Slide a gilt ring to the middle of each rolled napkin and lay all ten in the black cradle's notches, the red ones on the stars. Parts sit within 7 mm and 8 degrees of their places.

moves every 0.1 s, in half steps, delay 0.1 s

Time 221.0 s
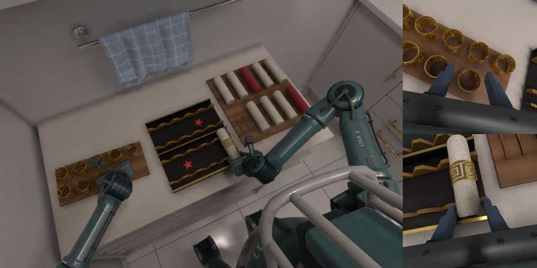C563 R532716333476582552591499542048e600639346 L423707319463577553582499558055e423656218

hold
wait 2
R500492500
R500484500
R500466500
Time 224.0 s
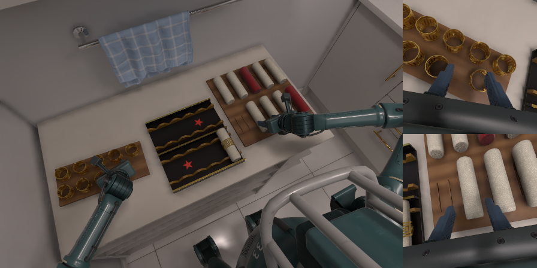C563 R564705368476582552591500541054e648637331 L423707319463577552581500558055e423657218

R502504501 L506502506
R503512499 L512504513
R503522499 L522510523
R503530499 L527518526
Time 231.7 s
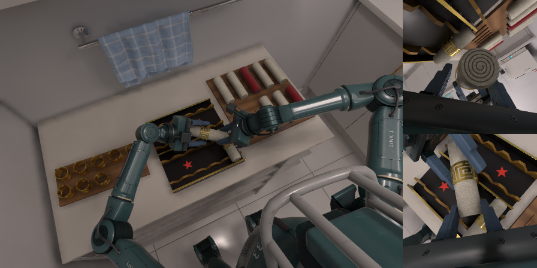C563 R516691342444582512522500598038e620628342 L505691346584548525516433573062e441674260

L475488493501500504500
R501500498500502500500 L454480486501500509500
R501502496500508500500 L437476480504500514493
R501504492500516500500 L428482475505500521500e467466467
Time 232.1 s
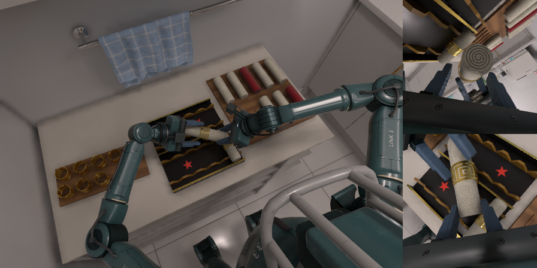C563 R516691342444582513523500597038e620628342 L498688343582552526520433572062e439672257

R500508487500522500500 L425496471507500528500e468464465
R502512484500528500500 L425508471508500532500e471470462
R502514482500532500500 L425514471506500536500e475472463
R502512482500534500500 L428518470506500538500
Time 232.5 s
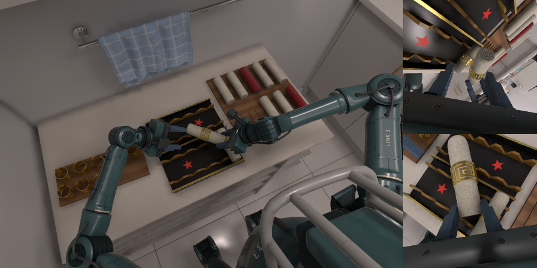C563 R517693340448582523541500591038e617628343 L482688337569566529534435568055e432665250

R502512482500534500500 L427516472508500537500
R505514480500534500500e458500504 L427518472508500537500
R505512480500534500500 L425516471508500537500
R504512482500534500500 L426514470508500539500
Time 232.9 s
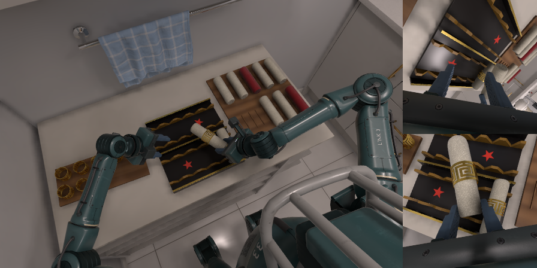C563 R518696336455582536563500578038e609629344 L466692331548581534551443565055e427660241

R504512482500534500500 L425514471508500539500
R505514480500534500500 L425514471508500537500
R505516480500534500500 L427514472508500537500e489482454
R503520480500532500500 L432514472507500534500
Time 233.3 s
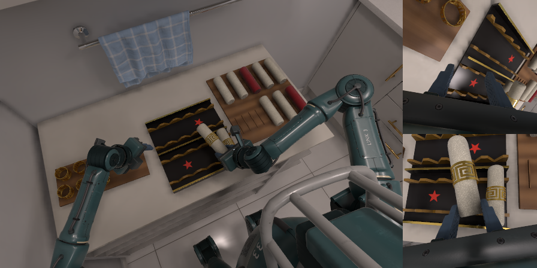C563 R519699331466582546580500559038e599631345 L450695325524589539565455562055e424657232

R502520482500528500500 L438510476506500530500
R503516484500520500500e462508495 L455508482505500523500
R503512491500514500500 L472504490502500513500
R501506496 L487502495500500506500
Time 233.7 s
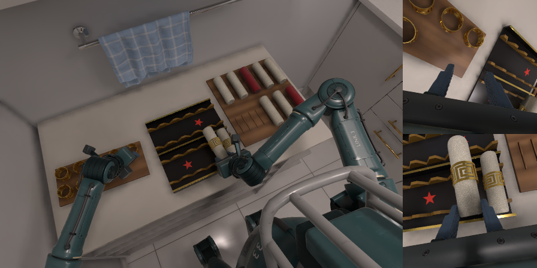C563 R519702328475582552590500544038e589634344 L439697321506590543573466560055e423655224

hold
hold
hold
R500508500 L492502497502500505500
R501518498 L480506495503500510500
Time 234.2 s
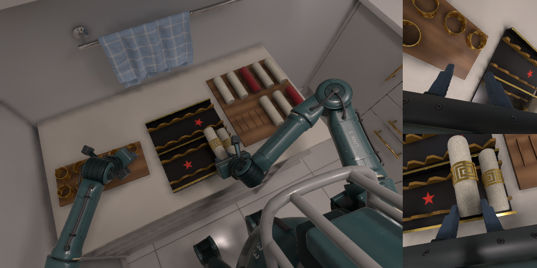C563 R519703328476582552591500542038e588634344 L438697320505590543573468560055e423655223

R501530496 L465512492503500516500
R499538497 L449516488505500523500
R499540497 L442520484507500528500
R501534498 L440520483506500530500
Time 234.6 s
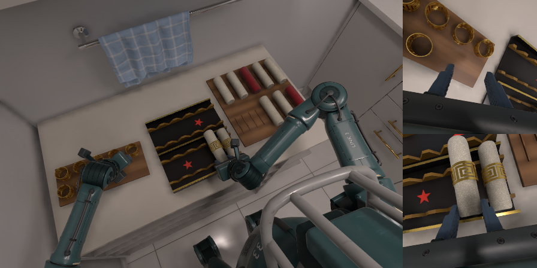C563 R519709327476582552591500542038e586639344 L430699319494589545577475559055e423655220

R501524498 L438520484506500530500
R500516500 L438520484506500530500
R500508500 L440518483507500528500
R502504501500502500510 L446518485506500525500
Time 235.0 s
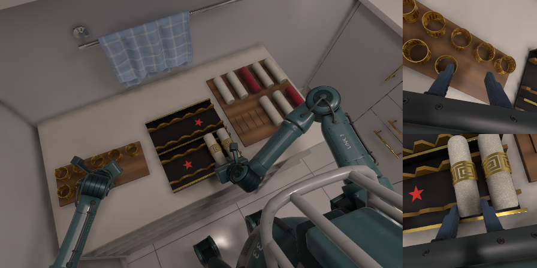C563 R519715327476582552591500542038e585643344 L417704315475583550581489558055e423655213

R502502501 L459512490503500520500
Re496494499 L473508493502498513500
hold
L496502499501500503500
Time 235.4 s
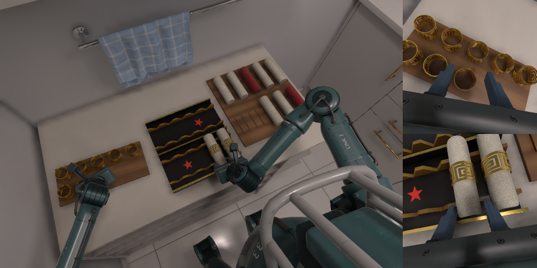C563 R519715327476582553591500541048e585642344 L408706313463577552582499558055e423655210

hold
hold
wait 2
R500494500
R500482500
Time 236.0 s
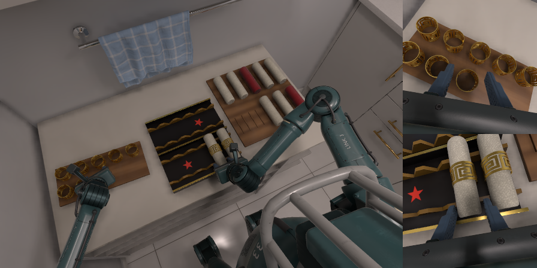C563 R519715327476582553591500541048e585642344 L408707313463576553582500558055e423656209

R501462503
R506446506500500500506
R519444517
R536454530
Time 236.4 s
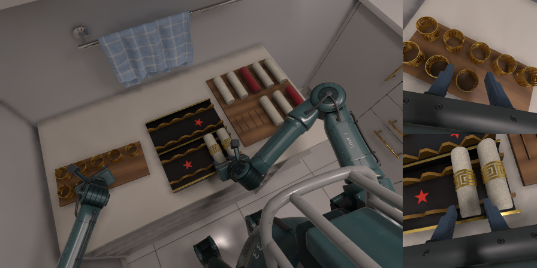C563 R520708328476582553591500541053e587638345 L408707313463576553582500558055e423656209

R557472548e588472503
R574490560e613484499
R583500565e623496493
R584504568e625502483
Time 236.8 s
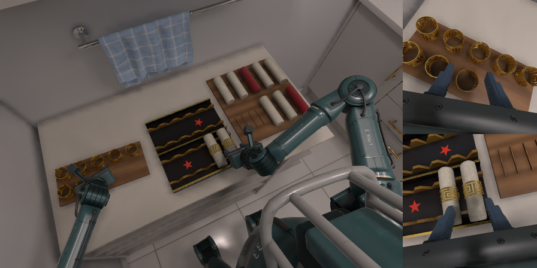C563 R531701337476582553591500541054e606632345 L408707313463576553582500558055e423656209

R584504568e623504471
R582504567e620510462
R582502567e614512453
R584504568e602514447
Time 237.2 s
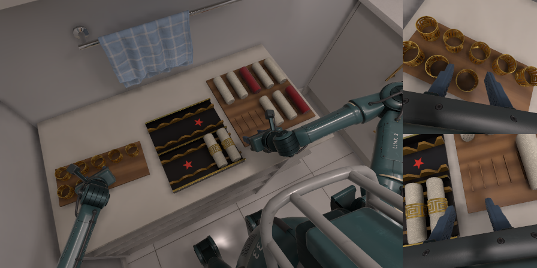C563 R550702352476582552591500541054e632633339 L408707313463576553582500558055e423656209

R584504570e592520443
R582504567e579520443
R577508563
R569510556
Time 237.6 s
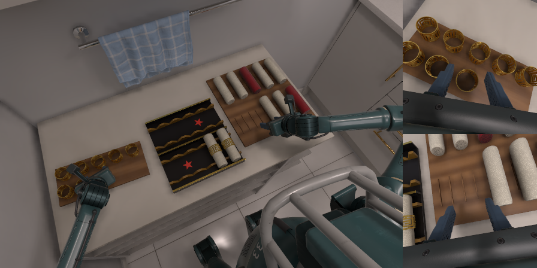C563 R568703366476582552591500541054e652637327 L408707313463576553582500558055e423655209

R549510541
R531506526
R515504512
hold
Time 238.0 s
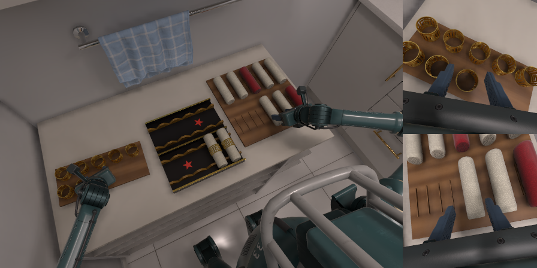C563 R579705376476582552591500542054e660640321 L408707313463576553582500558055e423655209

R500500500
hold
hold
R501508498 L500508500
R501516498 L500518500
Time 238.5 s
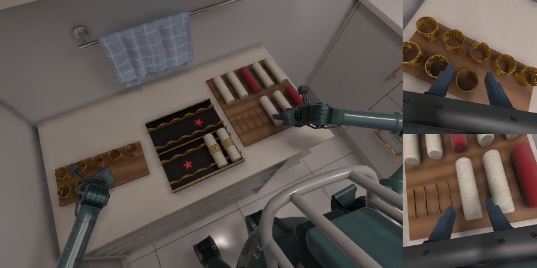C563 R580705376476582552591500541054e660641320 L408707313463576553582500558055e423655209

R499530496 L502530501
R500538494 L502538501
R503542492 L500542500
R504538495 L500538500
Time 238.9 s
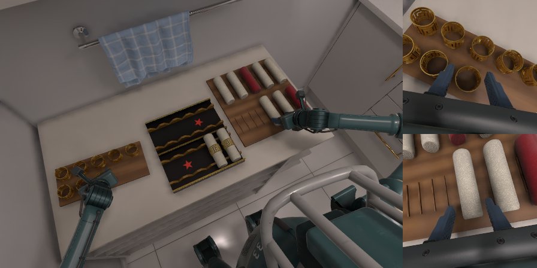C563 R580712375476582552591500541054e659642321 L408714313463576553582500558055e423657210

R501528496 L500528500
R501518496e501512503 L502518501
hold
L501502498
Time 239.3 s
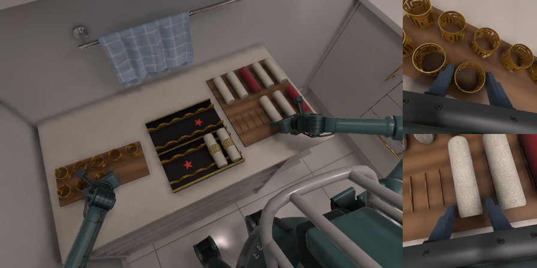C563 R580718374477582552591500541054e659644322 L408719313463576553582500558055e424659211

hold
R500500500500500500473 L500500500500500500479
L500500500
R500502500
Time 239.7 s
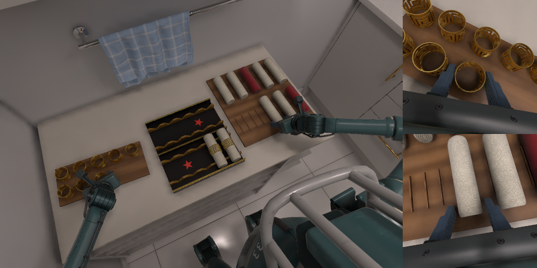C563 R580717374476582552591500541048e659644322 L408719313463576553582500558047e424659211

hold
hold
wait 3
R500496500 L500492500
R500490500 L502480501499500497500
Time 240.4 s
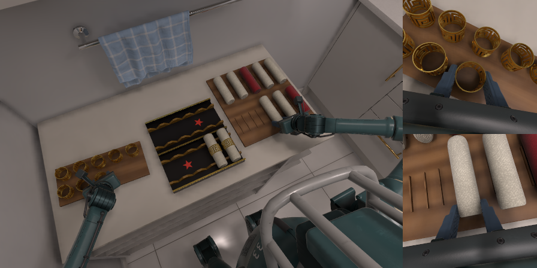C563 R580717374476582552591500541038e659644322 L408719313463576553582500558045e424659211

R497478501 L506458502498500493500
R497466501 L511438506498500489500
R494454498500496500500 L521432514496500482500
R491448497500494500500 L531436520494500475500
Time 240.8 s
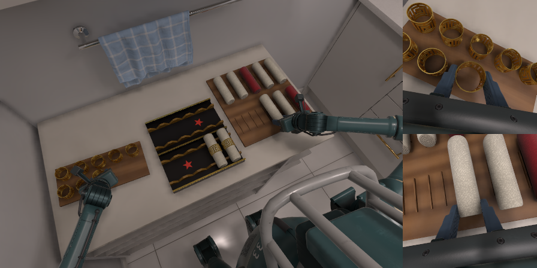C563 R580713374476582552591500541038e660644321 L409711313466579552581497558045e423657211

R485444495502492501500 L544454526492500468500
R481446493502490501500 L553476531491500465500e497492544
R470454487500488500500 L557490537492500463500
R460464482500484500500 L559492538492500463500
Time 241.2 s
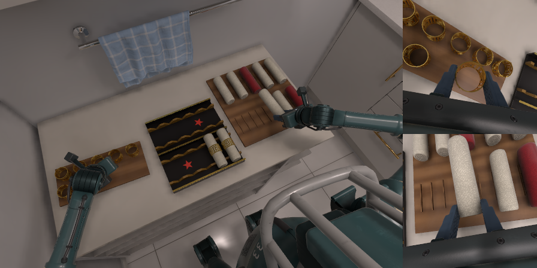C563 R577702373473582551588500547038e661642319 L418701318485587547579482559045e423655218

R449476476500478500500 L559494538492500463500
R442488471500476500500e472482526 L559494538494500464500
R437494469500474500500e466478530 L561494538494500464500
R435492468500474500500 L559492538492500463500
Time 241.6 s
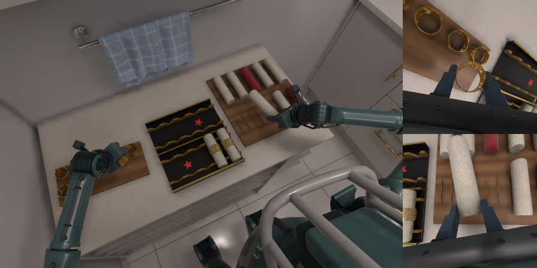C563 R567696368466582546581500559038e657639323 L431699327509590542572465560045e424656229

R437492469500474500500 L559492538492500463500
R437494469499474502500 L559492538494500464500
R437494469499474502500 L559492538494500464500
R437494469502474501500 L559490538492500463500
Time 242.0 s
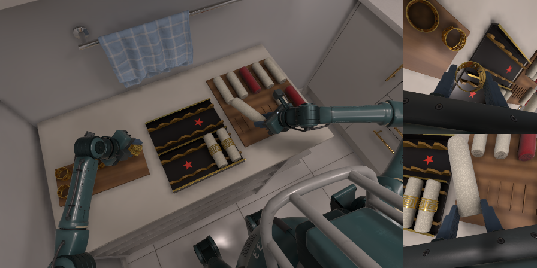C563 R552695361458582538567500574038e649636330 L443697335534587537560450563045e426658240

R437492469502474501500 L559490538492500463500
R437492467499474502500e453480524 L559490536492500463500
R437492467499474502500e452482523 L559490538492500463500
R439492470500474500500e450488523 L557488537493500466500
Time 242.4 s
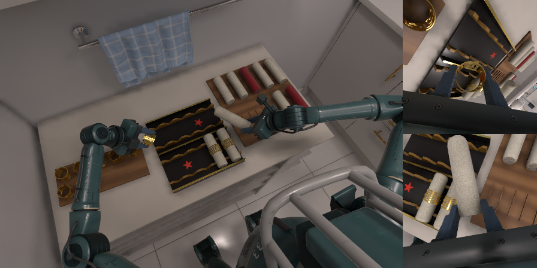C563 R539693354451582529552500586038e639633336 L456695343557576532545440566045e432662251

R439494470500474500500e446492521 L558488535493500466500
R437494467500474500500e447492519 L559488531492500463500
R441494469499476502500e450492516 L560488521493498466500
R450494474499480502500 L560492511493498472500
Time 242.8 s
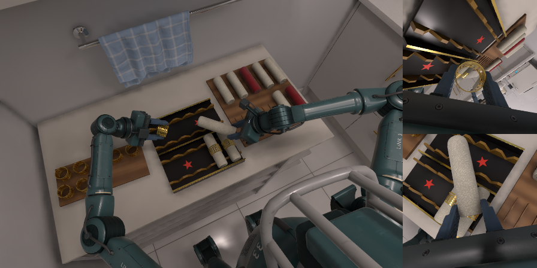C563 R525692347447582519534500594038e628631341 L469692351575560527528434570045e439665262

R464494481502484501500 L546494501497500480500
R479496488502490501500 L530496498498500489500
R489498494 L515498499499500496500
L504500499501500498500
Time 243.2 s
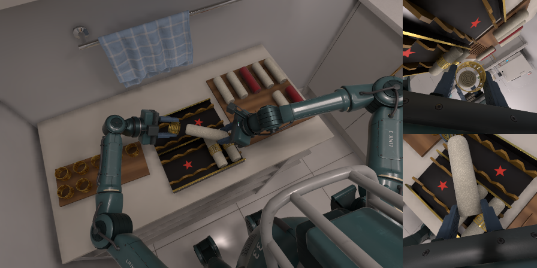C563 R517691343444582513522500597038e621630343 L479691352584549526517433572045e442669263

hold
hold
hold
hold
R502500501
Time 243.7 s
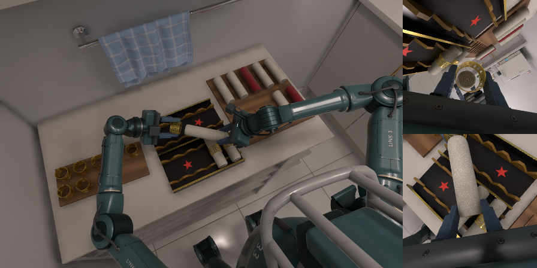C563 R516691343444582513522500598038e620630343 L479691352584548526516433572045e442670263

hold
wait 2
L503500499
L509500499
L516500497
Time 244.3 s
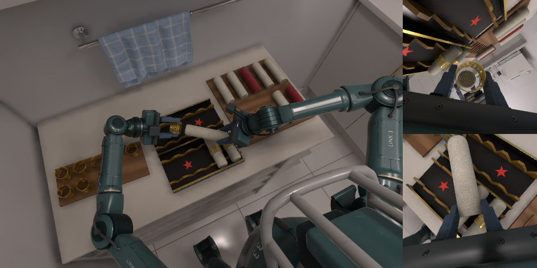C563 R516691343444582513522500598038e620630343 L479691352584548526516433572045e442670263

L525500496e495500496
L532500494
L536500494
L541500491
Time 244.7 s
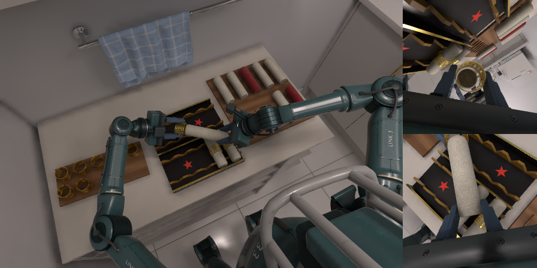C563 R516691343444582513522500598038e620630343 L485691351584548526516433572045e441670262

L546498489
L551498488
L553500487
L553500489
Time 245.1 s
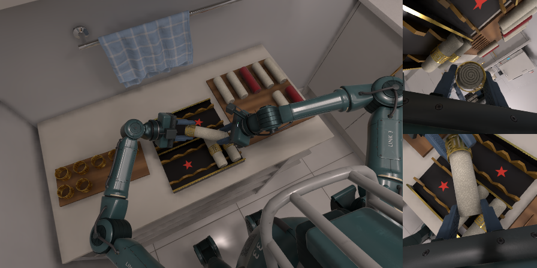C563 R516691343444582513522500598038e620630343 L494691348584548526516433572045e441672260

L548500489e500500500
L537500492
L521498495
L510500497
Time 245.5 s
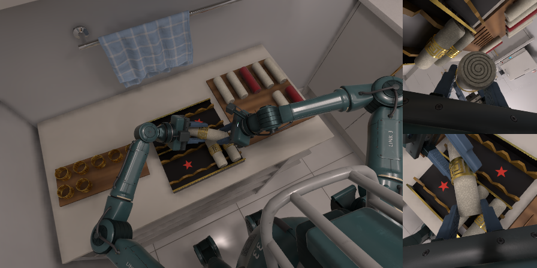C563 R516691343444582513522500598038e620630343 L504691346584548526516433572045e441673260

L502500501500500500517
L500500500
hold
L500500500
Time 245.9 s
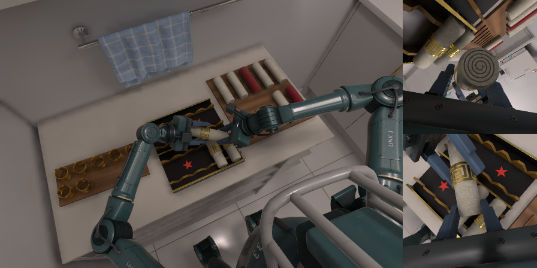C563 R516691343444582513522500598038e620630343 L506691346584548526516433572058e441673260

hold
hold
L491494497499500502500
L477488492501500504500
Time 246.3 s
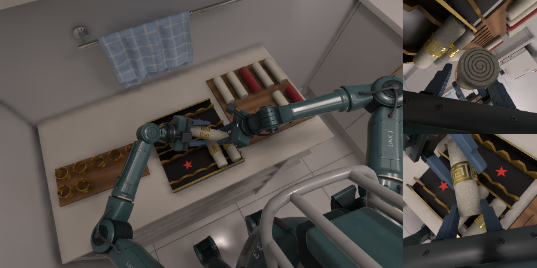C563 R516691343444582513522500598038e620630343 L506691346584548526516433573062e441673260

R499500497500502500500 L454480486503500510500
R498502495500508500500 L433476479504500514493
R494506487499516502500 L420482474505500521500
R490508481499522502500 L415496470505500527500e465464460
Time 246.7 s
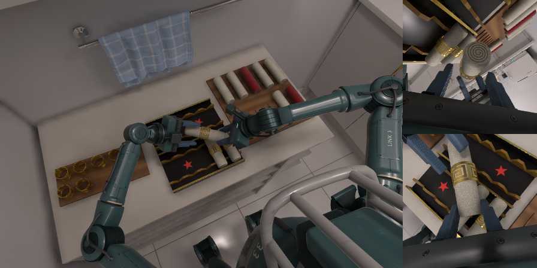C563 R516691342445582515526500597038e620630343 L494687342579554527522433571055e437670256

R487512476498528499500 L412508467507502534500
R486512474499532497500e449498507 L413514465508502537500
R486512474500534500500e445496506 L413518463508500537500
R486512474500534500500 L413516465506500536500
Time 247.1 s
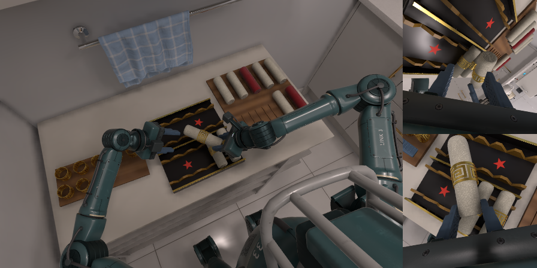C563 R513694337450582526546500589038e612630344 L476689335564571530538437567055e430663247

R488514474500534500500 L413516465506500536500
R486512474500534500500 L412516467508500537500
R487512472499534502500 L412516467508500539500
R488512473500534500500e429506492 L413514465508500539500
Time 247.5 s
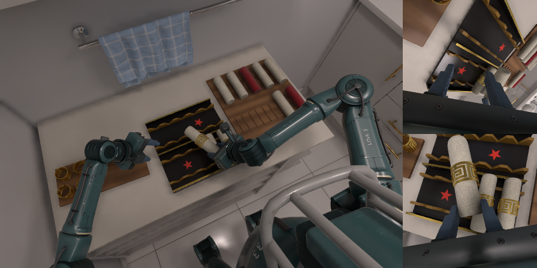C563 R510697331458582539568500574038e599631345 L457692328542584535555446564055e426659236

R488514473500534500500e427506489 L411514464508500537500
R487516472500534500500e428510487 L410514466508500537500
R488518473500532500500 L418512469507500534500
R490520475500528500500 L429510473506500532500
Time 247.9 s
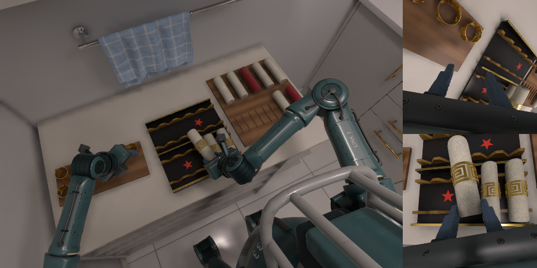C563 R508700325469582548584500554038e584633343 L438695320518590541568459561055e423656225

R492518480500520500500 L448506479505500523500
R494512487500512500500 L467504486502500513500
R498506493500506500500 L486502493500500506500
L496502499
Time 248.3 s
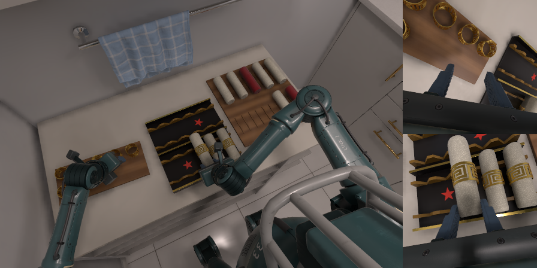C563 R506703321476582552591500542038e574637341 L428697316505590543574468560055e423655218

hold
hold
R500508500 L491502497501500503500
R500518500 L477506494503500510500
R499530497 L457512489505500517500
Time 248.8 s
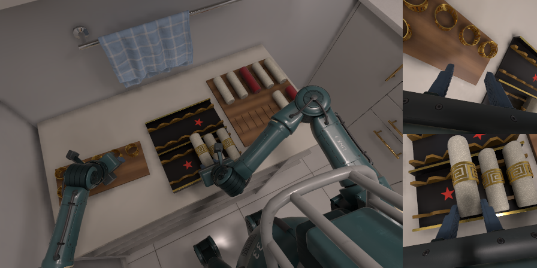C563 R506704321476582552591500542038e574637341 L427697316504590543574468559055e423655218

R499538497 L442518484505500523500
R499540497 L431520480505500527500
R499534497 L429520479506500530500
R501524498 L429518479506500530500
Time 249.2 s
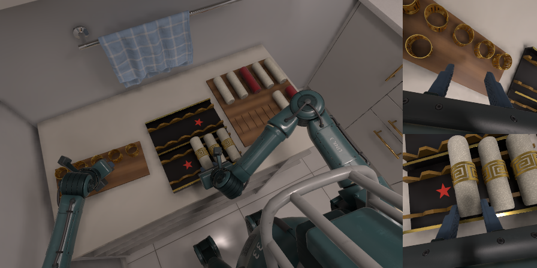C563 R506711321476582552591500542038e572642340 L415701313490588546578478558055e423655213

R500514500 L429520479506500530500
R500508500 L428518481507500528500
R500504500500502500511e496498499 L436518482506498525500
Re496494499 L452512487503498520500e502494484
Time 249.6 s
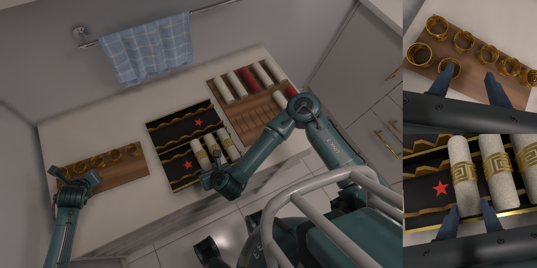C563 R506715321476582552591500542038e571644340 L400705309472581551582493557055e423654207

L469508491502500513500
L484500497502500507500
hold
hold
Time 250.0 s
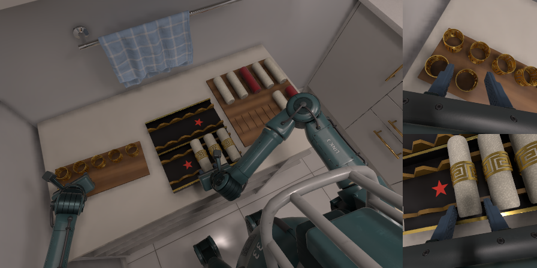C563 R506715321476582552591500541049e571644340 L392707307463577552582500558055e424654205

hold
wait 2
R502492501
R502482501
R501462503
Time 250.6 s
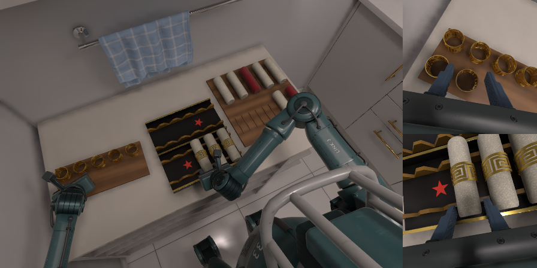C563 R506714321476582552591500541049e571643340 L392707307463577552581500558055e424654205

R504446506500500500506
R521444514
R541452527
R563472544
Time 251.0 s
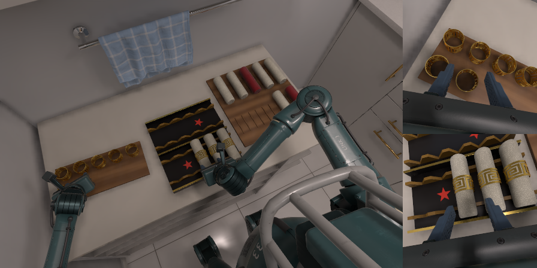C563 R509704323476582552591500541055e575638341 L392707307463577552582500558055e424654205

R579490553e601482521
R588500558e614486515
R588502558e619492506
R589502561e626498498
